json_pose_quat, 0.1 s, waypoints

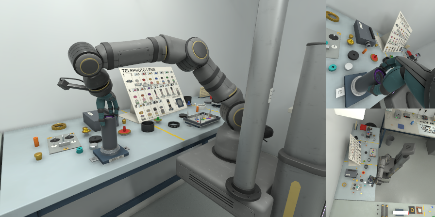R 291 379 123, 1 0 -100, 62 -79 0, 46, tips 15 9 105, 20 68 105, 5 67 106. Base. Camera -226 589 314, 74 -62 -27, -64 -77 2
{"arm": {"position": [0.291, 0.379, 0.123], "rotation": [0.000, 0.945, 0.326, 0.003], "gripper": 0.046, "thumb": [0.015, 0.009, 0.105], "index": [0.020, 0.068, 0.105], "middle": [0.005, 0.067, 0.106]}, "base": [0.000, 0.000, 0.000]}

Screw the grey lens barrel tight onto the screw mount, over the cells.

{"arm": {"position": [0.291, 0.380, 0.123], "rotation": [-0.002, 0.707, 0.707, 0.002], "gripper": 0.058, "thumb": [0.014, 0.003, 0.105], "index": [0.020, 0.075, 0.105], "middle": [0.005, 0.075, 0.105]}}
